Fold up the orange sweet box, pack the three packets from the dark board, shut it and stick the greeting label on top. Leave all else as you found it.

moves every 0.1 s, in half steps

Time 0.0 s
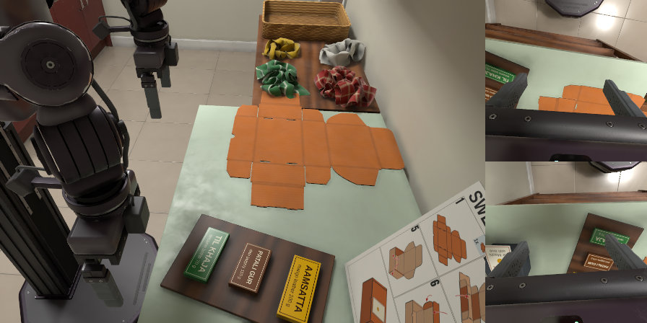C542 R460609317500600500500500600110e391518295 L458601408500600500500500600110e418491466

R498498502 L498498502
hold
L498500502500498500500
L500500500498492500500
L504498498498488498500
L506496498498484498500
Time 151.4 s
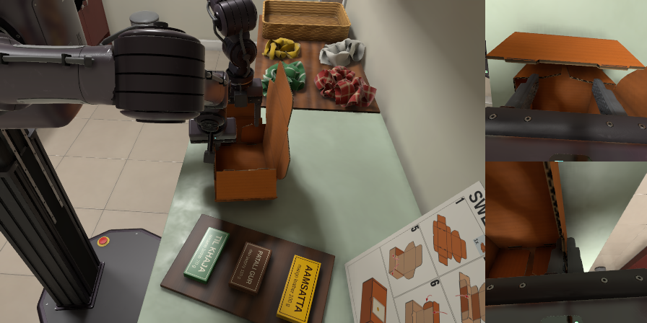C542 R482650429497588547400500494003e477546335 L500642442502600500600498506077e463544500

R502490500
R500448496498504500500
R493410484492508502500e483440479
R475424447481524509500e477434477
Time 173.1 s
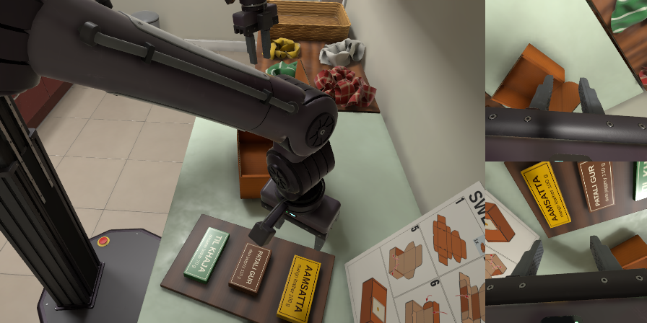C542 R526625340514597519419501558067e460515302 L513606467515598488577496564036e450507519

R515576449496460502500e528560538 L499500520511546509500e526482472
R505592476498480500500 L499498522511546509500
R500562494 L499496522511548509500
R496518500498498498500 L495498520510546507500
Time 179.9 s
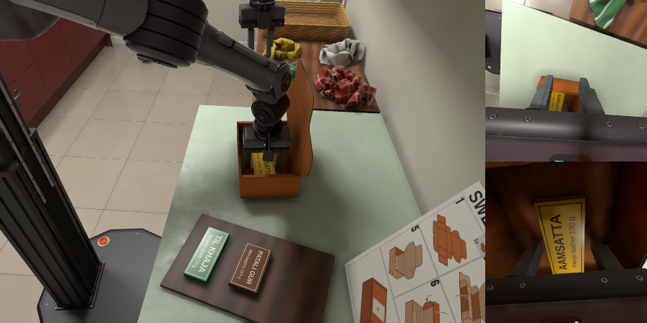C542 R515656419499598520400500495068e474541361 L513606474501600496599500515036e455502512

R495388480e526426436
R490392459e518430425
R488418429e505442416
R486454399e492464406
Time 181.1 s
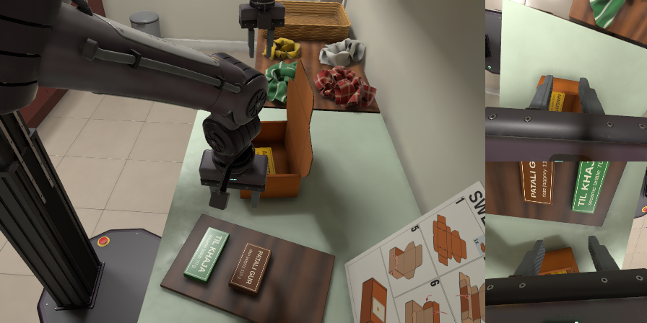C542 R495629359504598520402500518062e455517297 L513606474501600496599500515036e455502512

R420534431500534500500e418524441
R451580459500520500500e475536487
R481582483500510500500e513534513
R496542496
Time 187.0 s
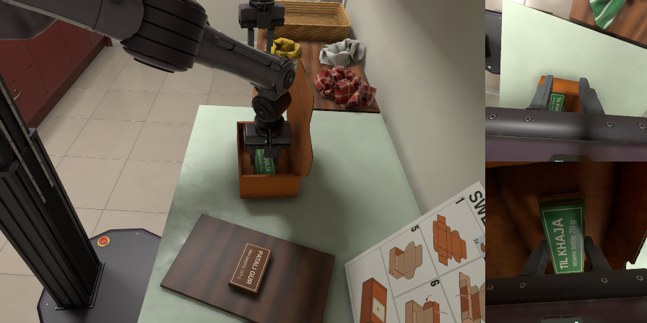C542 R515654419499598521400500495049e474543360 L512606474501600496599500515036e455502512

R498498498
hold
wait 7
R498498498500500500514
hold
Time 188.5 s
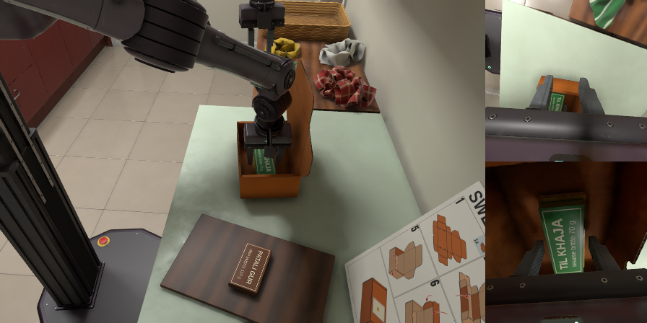C542 R516654419499598521400500495063e474543360 L512606474501600496599500515036e455502512

R496472496
R494426496
R491402479
R487410451
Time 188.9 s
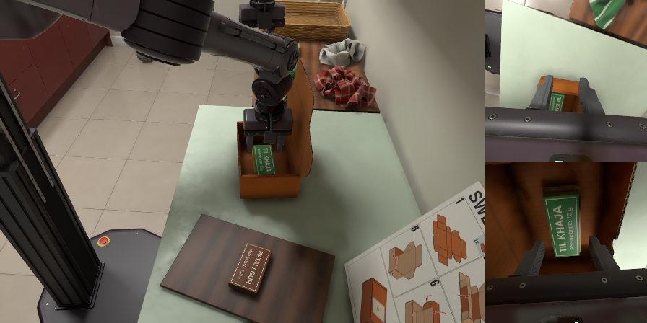C542 R515641417499598521400500495063e477535351 L513606474501600496599500515036e455502512

R487434421
R486464395e488466405
R485480383e478472403
R485484381e471476408
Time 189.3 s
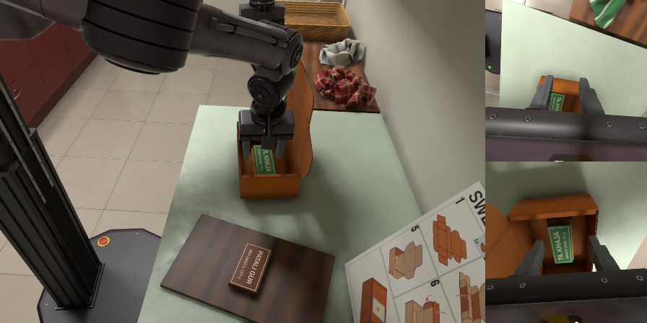C542 R512631397499598521400500495063e474527329 L512606474501600496599500515036e455502512

R483486381500502500505e465476412
R483488381500508500500
R483490381500518502500
R483494377500530502500
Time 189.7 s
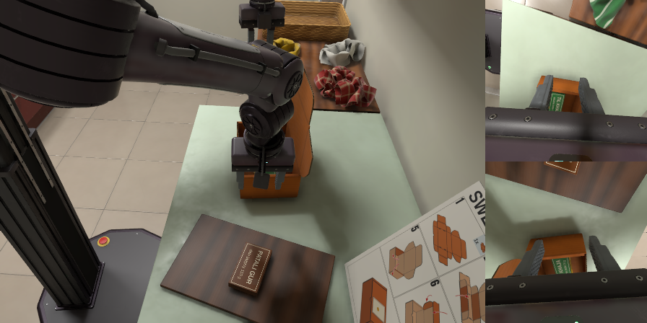C542 R510629374500598521400500499064e464523308 L512606474501600496599500515036e455502512

R483500377500538500500
R481510377500544500500e438494440
R484538403500536500500
R491578444498520500500
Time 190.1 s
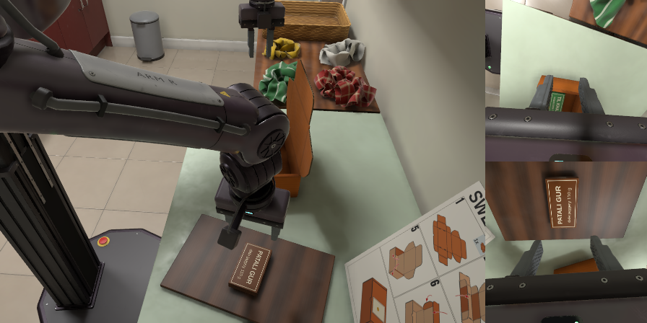C542 R506633345507598520405500531068e451522294 L512606473501600496599500515036e455502512

R497578480498508500500
R500538498
R498506502
hold
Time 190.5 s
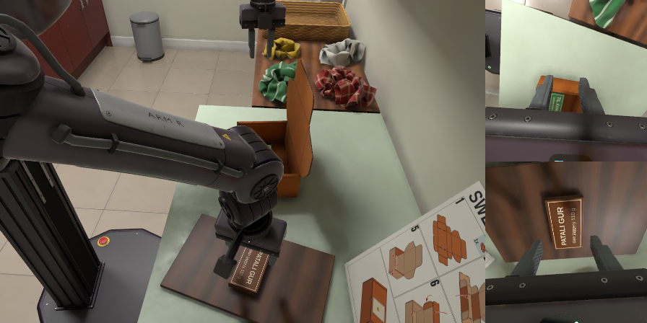C542 R506643342507598519406500534068e452527296 L513606474500600496599500515036e456502512

hold
hold
hold
R500500500
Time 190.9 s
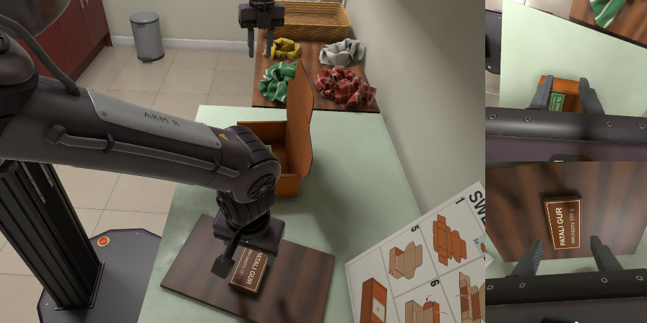C542 R505643342507598519406500534068e452527296 L512606474501600496599500515036e456502512

hold
hold
hold
R498524502
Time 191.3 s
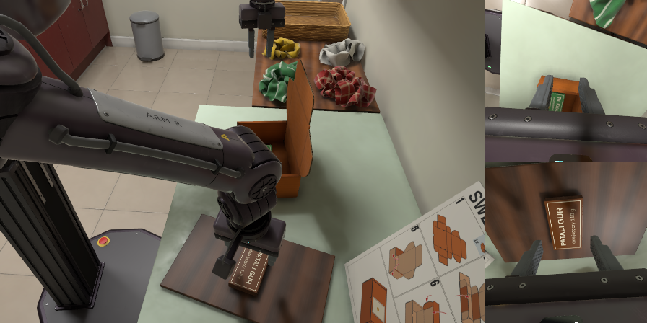C542 R506643342507598519406500534068e452527296 L512606474501600496599500515036e455502512

R500550502500502500500
R498548502
R500532502
R498526500
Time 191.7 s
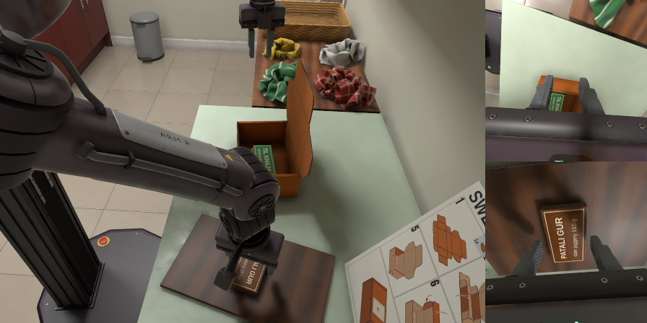C542 R506653342507598519406500535068e454533300 L513606474501600496599500515036e456502512

R496520500
R496512500
hold
hold
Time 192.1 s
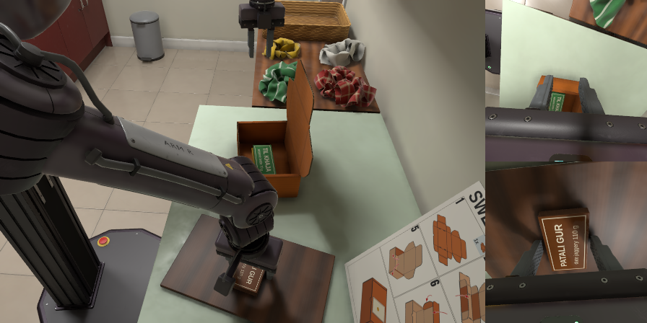C542 R506656342507598519406500535068e455535301 L512606474501600496599500515036e455502512

R498498500500500500481
hold
hold
hold
hold
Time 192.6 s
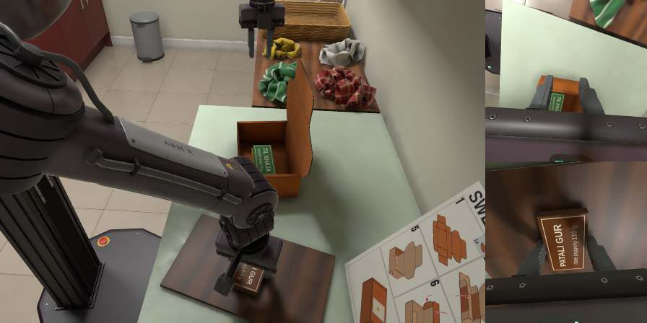C542 R506656342507598519406500535057e455534301 L512606474501600496599500515036e455502512

hold
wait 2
R498446502e497470486
R498398506500498500500e488446471
R503386524500490500500e495448480
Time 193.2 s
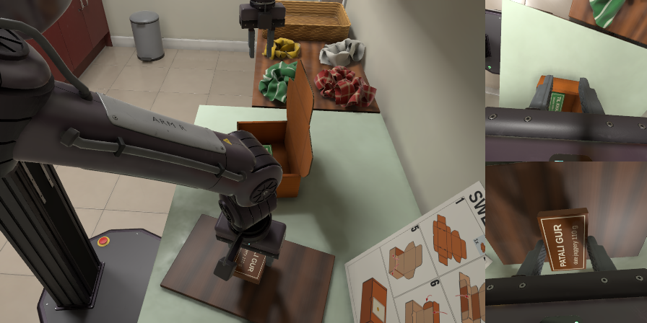C542 R506643343507598520406500533057e453528297 L513606474500600496599500515036e456502512

R507402550500480500500e514462503
R515436585500468500500e544478535
R521472613500460500500
R523490625500460500500
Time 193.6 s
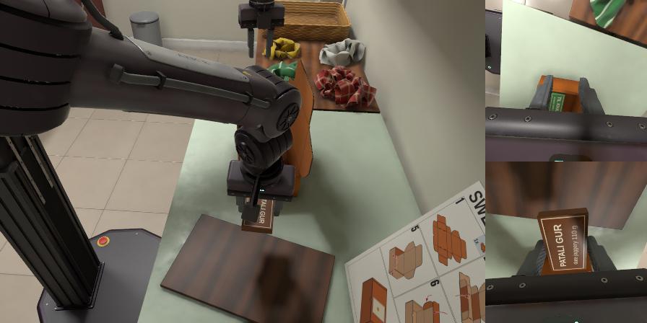C542 R509632359503598521401500512057e460523303 L512606474501600496599500515036e455503512

R519494627500468498500
R511496626500480498500
R505498624500490500500e548514595
R503498624500496500500e542514602
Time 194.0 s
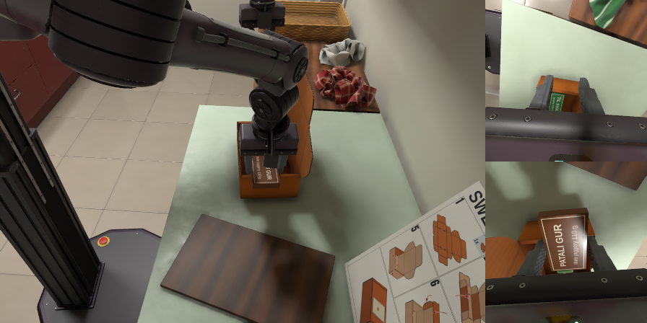C542 R513631387499598521400500495057e472526322 L513606474501600496599500515036e455502512

R505500624e534518606
R507506624e525522611
R507516614e515526611
R502540574e501534586
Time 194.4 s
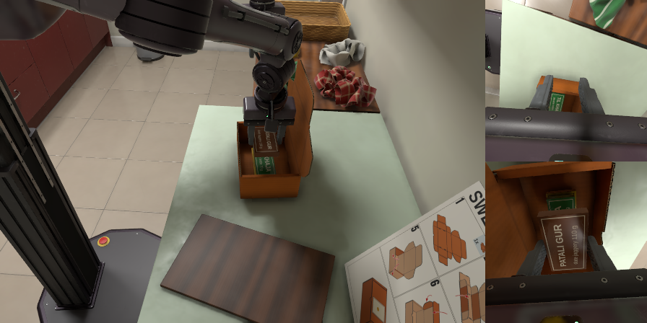C542 R515634415499598520400500495057e478530346 L513606474501600496599500515036e455502512

R500564530e492542561
R500568502
R500558494
R500540494
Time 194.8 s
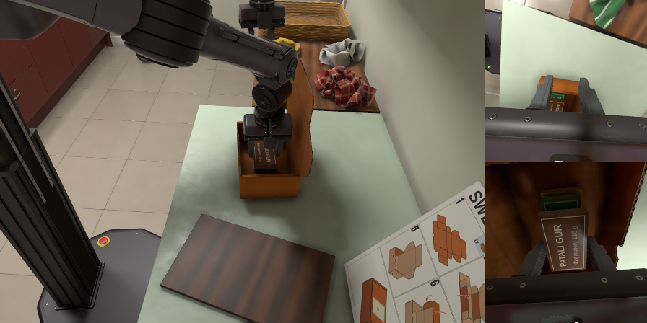C542 R515649419499598521400500495057e475539355 L512606474501600496599500515036e455502512

R498522498
R498508498
hold
hold
hold
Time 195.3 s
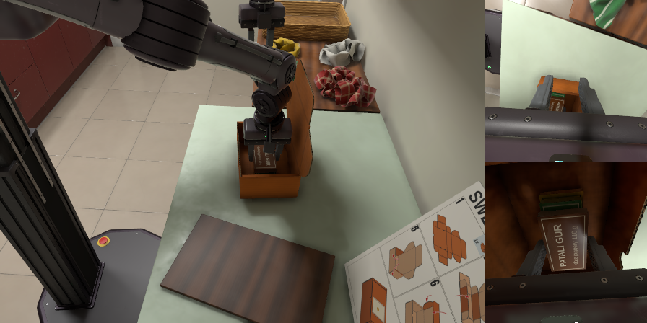C542 R515651419499598521400500495057e475541357 L512606474501600496599500515036e455502512

hold
hold
R496500496500500500514 L533518486502506500500
R496490496 L571540474502514500500
R496446492 L584548467500514500500
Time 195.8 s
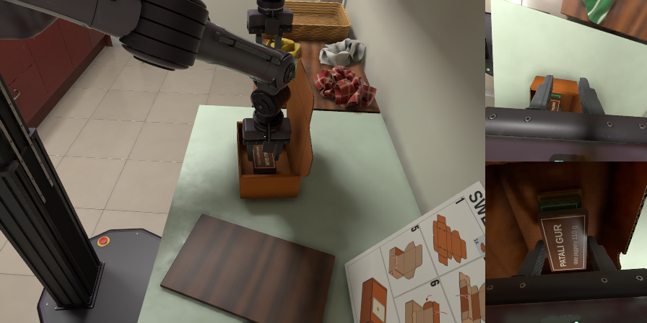C542 R515650419499598521400500495058e475541357 L520611472500600497599500510036e461506505

R497404482 L578546469500512500500
R489406447496500498500e514442429 L545526481
R481430409490500499500e505444422
R477450385486500501500 L494496500
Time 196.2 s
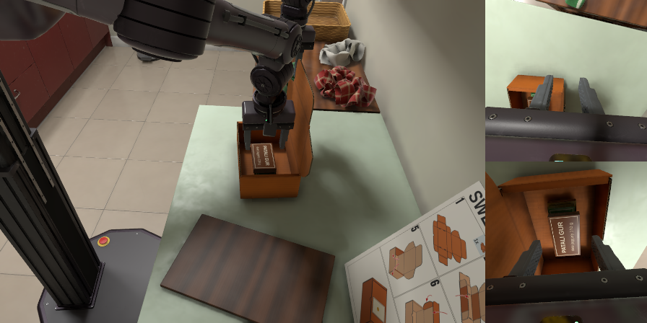C542 R514633408500598517400501495071e477528340 L532617468499600497600501505036e468512493

R479462377484500501500 L494496500
R485466377486500501500
R493462378486502501464
R510446391490506501500e479460443
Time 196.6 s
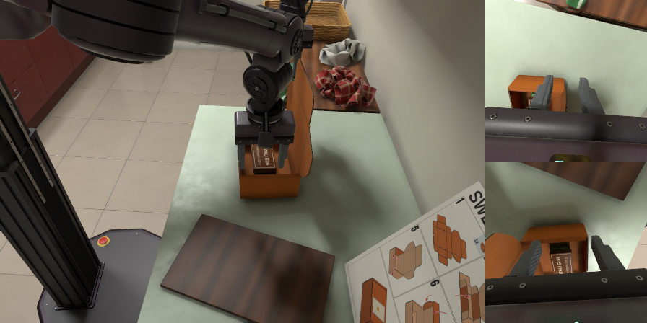C542 R511624381501600507400501496071e473521322 L531617468500600497600500505036e468512493

R527430410494508500500e484456459
R554436437496506500500e498466492
R580458465e520482531
R592502501500496502500e537504578
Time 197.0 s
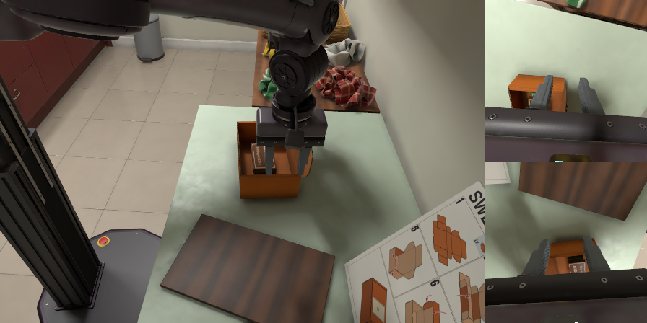C542 R523612366501600504400501500040e471513318 L531617467500600497600500505036e468512493

R590536527500490500500e544528606
R556532527
R517512511
hold
